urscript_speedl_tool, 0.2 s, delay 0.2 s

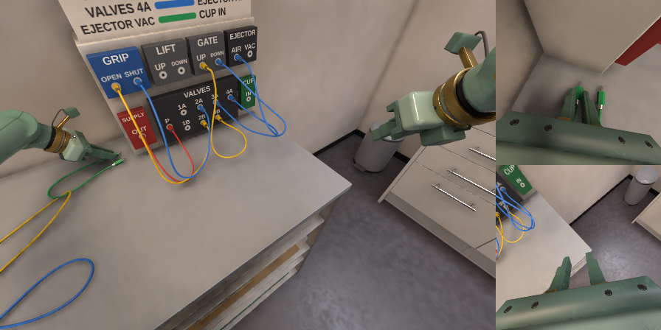R 266 240 314, -6 82 57, 99 0 10, 28. L -444 453 484, 46 78 43, 68 0 -73, 12. Base. Head 0 46. Camera 1290, 0 72 69, 100 0 0

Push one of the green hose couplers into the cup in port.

speedl(in_tool([0.000, 0.000, 0.000, 0.00, 0.00, 0.00]), a=5) # right
rq_move(189) # right
speedl(in_tool([0.019, -0.002, -0.081, 0.05, 0.00, -0.07]), a=5) # left
rq_move(255) # left
set_base([0.000, 0.000, 0.00])
set_head([0.00, 0.00])
